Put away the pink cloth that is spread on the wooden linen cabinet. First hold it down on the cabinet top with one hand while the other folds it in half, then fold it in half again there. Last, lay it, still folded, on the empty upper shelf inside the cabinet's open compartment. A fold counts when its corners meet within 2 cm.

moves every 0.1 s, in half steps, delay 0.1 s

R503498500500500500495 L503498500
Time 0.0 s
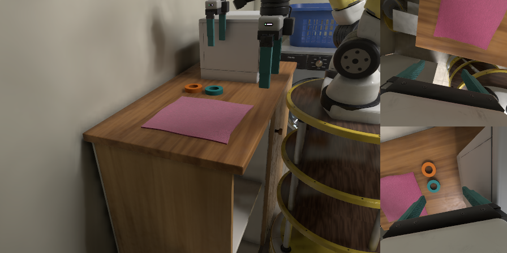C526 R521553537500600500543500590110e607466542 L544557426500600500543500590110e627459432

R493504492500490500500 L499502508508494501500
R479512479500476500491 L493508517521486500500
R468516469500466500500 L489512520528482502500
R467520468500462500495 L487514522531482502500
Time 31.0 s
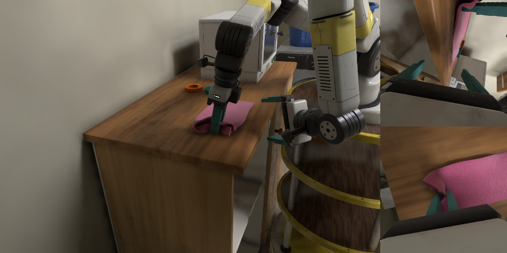C526 R511597440485597519544489589019e567518501 L552597454464534587487406531110e565489412

R504500502500500500490
R504500502498500501492
R503500500498500501492
R503500500500500500492
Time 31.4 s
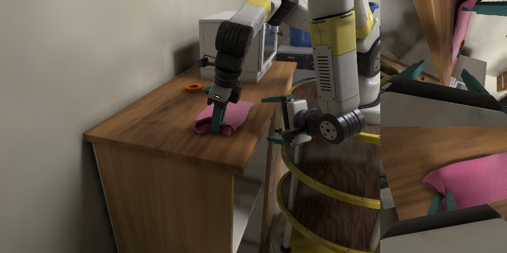C526 R511597440484597519544490589016e567518502 L552597454464534587487406531110e565489412

hold
R503500503500500500492
R503500503500500500492
R504500502500500500492
hold
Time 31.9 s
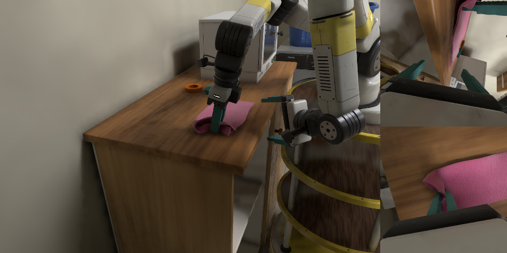C526 R511596440485597519544489589016e567518502 L552597454464534587487406531110e565489412

hold
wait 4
R504482505493498504500
R506462510485498505500
R512444524478498505500
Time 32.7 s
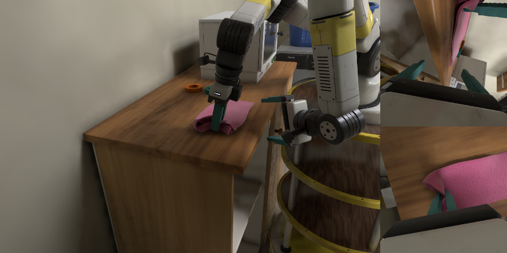C526 R511595440484597517543491590015e567516504 L552597454464534587487406531110e565489412

R520438538471496506500e504440615
R527440556467496507500e512438643
R533450569467496507500e523444652
R537470577467496507500
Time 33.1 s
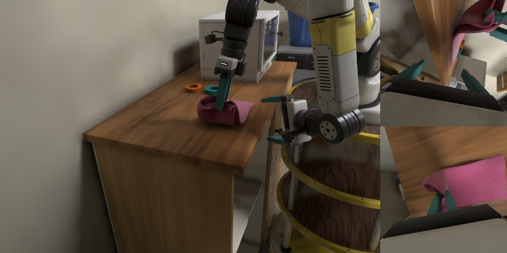C526 R515582450477597494541515590015e569502528 L552597454464534587487406531110e565489412

R538490581466496506500
R536516575466496506500e539492640
R531536563468496506500e532512620
R522544541474496507500e518524585
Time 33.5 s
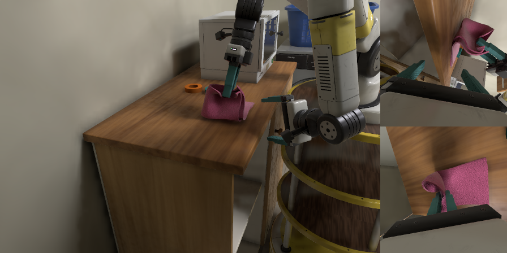C526 R523583466472591470537539584015e577495559 L552597454464534587487406531110e565489412

R513542521480496504500
R507526508489498502500
hold
hold
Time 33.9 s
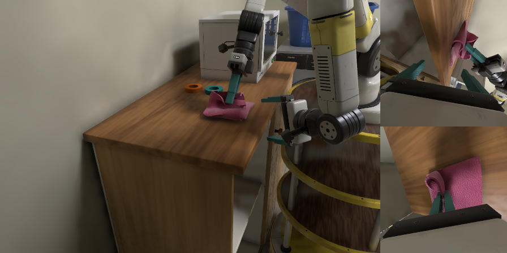C526 R525590470470586459534550580008e580499572 L552597454464534587487406531110e565489412

hold
R503498500
R505498503
R508500509502500499500
R510502515506500498500
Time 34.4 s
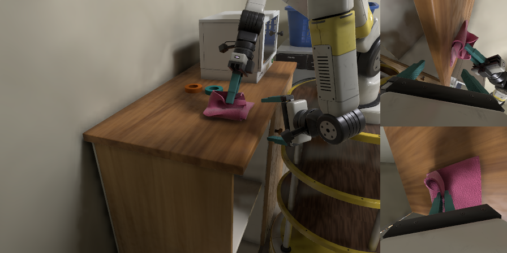C526 R525590471470586459534550580008e580498572 L552597454464534587487406531110e565489412

R510502518507500496500
R509502516506500498500
R505500509
hold
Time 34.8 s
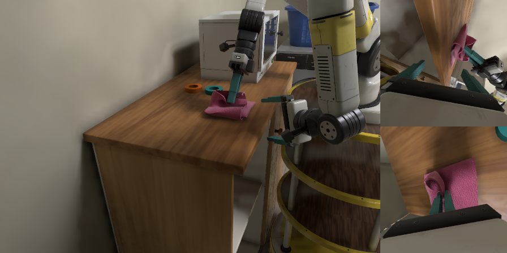C526 R526591474472588463535546582009e581497573 L552597454464534587487406531110e565489412

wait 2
R504488502
R504476502503500500500
R504474505
R505476506
